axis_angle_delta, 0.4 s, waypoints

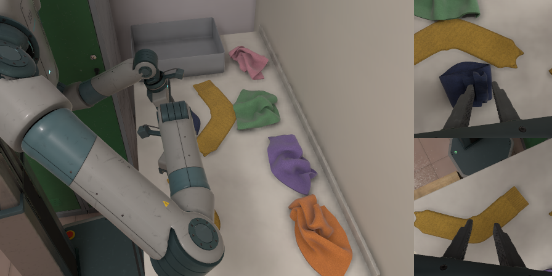R 377 -208 139, 0 0 -100, 64 77 0, 44. L 446 115 65, 30 -6 -95, -20 -98 0, 38. Base. Camera 258 -855 1029, 20 65 -73, 95 -30 -1

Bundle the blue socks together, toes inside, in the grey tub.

right position: 0.0 0.0 0.0
left position: 0.3 0.8 0.8; rotation: 0.03 0.09 1.00 12.7; gripper: 5.8
base: 0.0 0.0 0.0
